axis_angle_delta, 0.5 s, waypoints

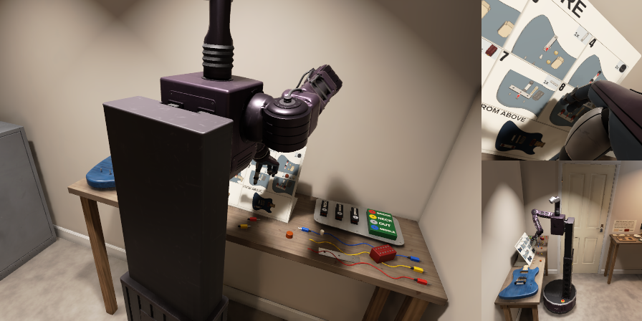R 365 -6 169, 0 0 -100, 98 -22 0, 81, tips 13 -8 104, 20 87 105, 5 87 106, -8 34 55, -18 33 50. Base. Camera -441 -348 657, 79 43 -44, 51 -86 7

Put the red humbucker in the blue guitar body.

position: 0.0 0.1 0.0; rotation: -0.98 -0.18 -0.08 0.1; thumb: 0.0 0.0 0.0; index: 0.0 0.0 0.0; middle: 0.0 0.1 0.0; ring: 0.0 0.0 0.0; little: 0.0 0.0 0.0
base: -0.7 -5.7 -15.5
